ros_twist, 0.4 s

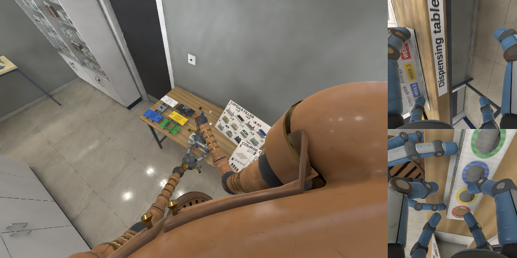R 499 -300 875, -16 -2 -99, -8 -100 4, 80, tips 0 -50 179, 51 2 179, 0 50 179, -50 0 178. L 474 -231 758, 40 -71 -57, -82 0 -58, 195, tips 0 110 179, 109 0 179, 0 -110 179, -110 0 179. Base. Head -25 57. Camera 98 -31 1853, 49 -23 -84, -42 -91 0

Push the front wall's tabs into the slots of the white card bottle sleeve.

right_twist: {linear: {x: 0.000, y: 0.000, z: 0.000}, angular: {x: 0.00, y: 0.00, z: 0.00}}
right_gripper: {position: 0.080}
right_thumb: {thumb_x: 0.000, thumb_y: 0.000, thumb_z: 0.000}
right_index: {index_x: -0.001, index_y: -0.003, index_z: 0.001}
right_middle: {middle_x: 0.000, middle_y: 0.000, middle_z: 0.000}
right_ring: {ring_x: 0.000, ring_y: 0.000, ring_z: 0.000}
left_twist: {linear: {x: 0.000, y: 0.000, z: 0.000}, angular: {x: 0.00, y: 0.00, z: 0.00}}
left_gripper: {position: 0.195}
left_thumb: {thumb_x: 0.000, thumb_y: 0.000, thumb_z: 0.000}
left_index: {index_x: 0.000, index_y: 0.000, index_z: 0.000}
left_middle: {middle_x: 0.000, middle_y: 0.000, middle_z: 0.000}
left_ring: {ring_x: 0.000, ring_y: 0.000, ring_z: 0.000}
cmd_vel: {linear: {x: 0.000, y: 0.000}, angular: {z: 0.000}}
head: {pan: 0.00, tilt: 0.00}
